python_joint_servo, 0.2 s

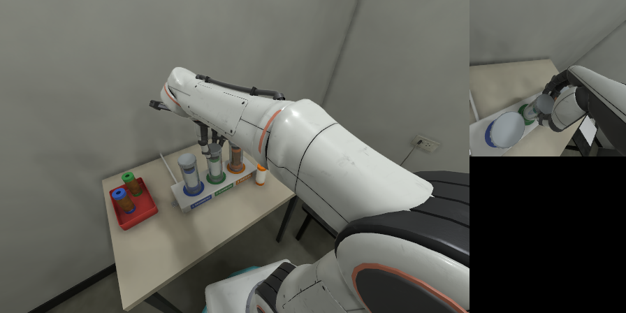R joints -20 -13 111 -55 76 47, 528 69 199, 0 1 -100, 79 -61 -1, 51, tips 21 30 176, 35 103 178, 8 103 177, -14 61 80, -31 60 72. Torso joints 315. Camera 21 134 609, 72 -21 -67, -28 -96 0
arm.servo_j([-0.356, -0.222, 1.932, -0.960, 1.325, 0.822])
arm.gripper.move(0.051)
arm.move_thumb(0.021, 0.030, 0.176)
arm.move_index(0.035, 0.103, 0.178)
arm.move_middle(0.008, 0.103, 0.177)
arm.move_ring(-0.014, 0.061, 0.080)
arm.move_little(-0.031, 0.060, 0.072)
torso.move(0.315)

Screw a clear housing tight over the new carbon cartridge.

arm.servo_j([-0.414, -0.100, 1.816, -1.131, 1.631, 1.047])
arm.gripper.move(0.036)
arm.move_thumb(0.025, 0.068, 0.165)
arm.move_index(0.032, 0.082, 0.173)
arm.move_middle(0.008, 0.085, 0.171)
arm.move_ring(-0.014, 0.061, 0.079)
